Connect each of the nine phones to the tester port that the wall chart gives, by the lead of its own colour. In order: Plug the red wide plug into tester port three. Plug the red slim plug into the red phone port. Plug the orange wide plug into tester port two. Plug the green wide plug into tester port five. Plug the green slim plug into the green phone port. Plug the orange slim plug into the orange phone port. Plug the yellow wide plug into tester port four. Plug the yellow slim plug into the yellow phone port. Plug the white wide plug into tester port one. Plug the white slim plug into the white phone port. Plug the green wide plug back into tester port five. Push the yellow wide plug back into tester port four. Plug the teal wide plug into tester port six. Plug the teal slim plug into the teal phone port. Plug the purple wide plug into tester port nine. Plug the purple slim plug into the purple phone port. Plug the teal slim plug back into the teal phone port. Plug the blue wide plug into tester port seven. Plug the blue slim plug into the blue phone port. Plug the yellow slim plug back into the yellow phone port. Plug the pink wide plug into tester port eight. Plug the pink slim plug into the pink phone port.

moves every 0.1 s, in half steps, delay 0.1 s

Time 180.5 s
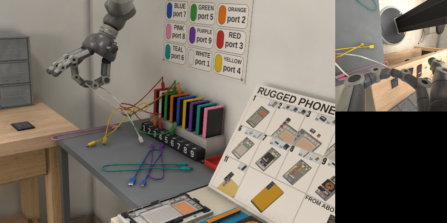C516 R436569549461587471423451458000t500488659i530603672m500508661r470603673e467485473

R482524524505524494500
R482526524505524494500e505514491
R482526527507524492500e505514491
R482526527507526492500
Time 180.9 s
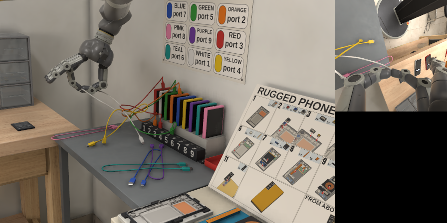C516 R432575555461590481415456471000t500488659i530603672m500507661r470603673e468488473

R482526527508526494500
R484526528508526494500
R487524528507526492500
R488522526507524492500
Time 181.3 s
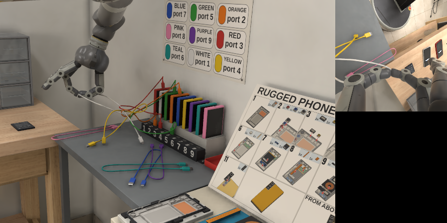C516 R429581562463593493408462488000t500488659i530603672m500507661r470603673e468489473

R491520526507520495500e500504500
R493516523507518495500e501508498
R493516523505520494500
R495516525505520494500
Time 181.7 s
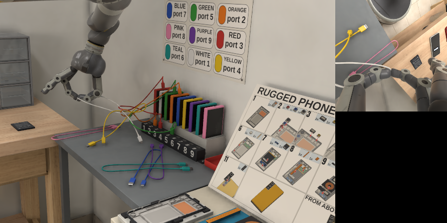C516 R427586567467594502406467501000t500488659i530603672m500507661r470603673e468489474

R496516523505518494500
R499514523504518495500
R499514526505518497500
R499514526507518495500
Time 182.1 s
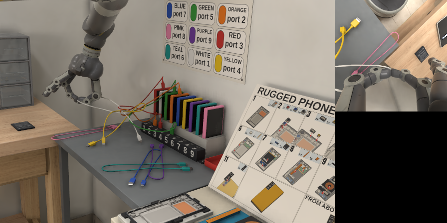C516 R426589573471595509406470514000t500488659i530603672m500507661r470603673e466489476

R498514524505518494500
R498514524505518494500
R498514524504518495500e492498512
R498514524504516495500e491504516
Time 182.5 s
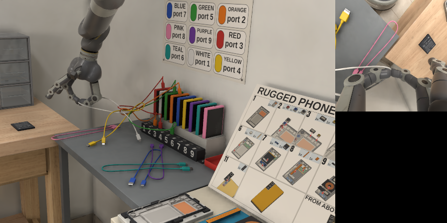C516 R426593579477596516407473526000t500488659i530603672m500507661r470603673e464487479

R499514526505516494500
R499514523505516494500
R498512517504514495500
R499504510
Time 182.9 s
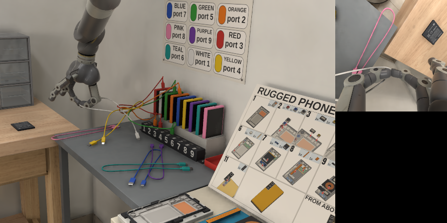C516 R426596584483596521410476537000t500488659i530603672m500507661r470603673e462487483

R500500503503502500500
hold
hold
hold
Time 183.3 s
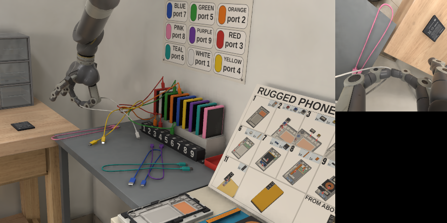C516 R426596585483596523411476539000t500488659i530603672m500507661r470603673e462487484

R499500483498490499500
R499500465497480500500
R499500455497476500500
R501500450496472499500
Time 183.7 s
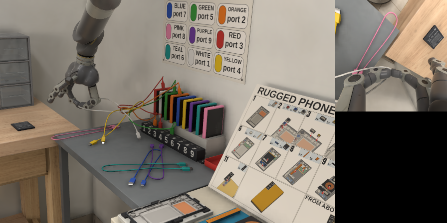C516 R426596580482596520408476530000t500488659i530603672m500507661r470603673e463487482

R497500448496470499500e518510470
R496500449494470500500
R499500449494470500500
R499500449497470500500
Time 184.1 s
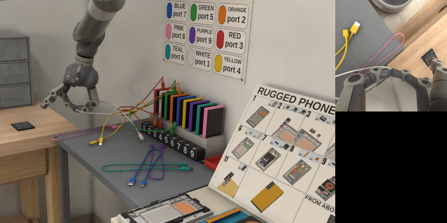C516 R425596568479597512403477508000t500488659i530603672m500507661r470603673e467488475

R500500448497470500500
R503500447494470500500e512508474
R507502448494470500500e511508475
R513502451496472499500e510506477
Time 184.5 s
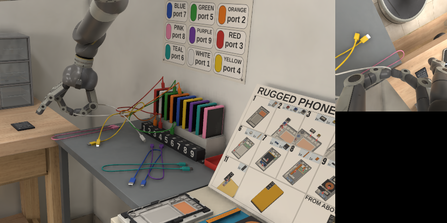C516 R426596556477597505404478486000t500488659i530603672m500507661r470603673e470488468

R516502451495474496500
R518502452497474497500
R522502453496474499500
R523502454496474499500e507500477
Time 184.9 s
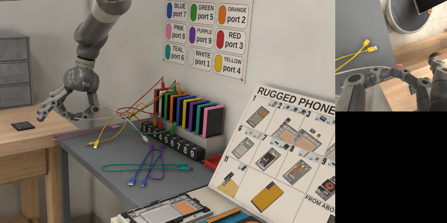C516 R429597545478598498408479466000t500488659i530603672m500507661r470603673e472488462

R523502454497476497500e508504472
R525502456497476497500e508504472
R528502455495476496500e507498474
R528502455494476498500e504498480
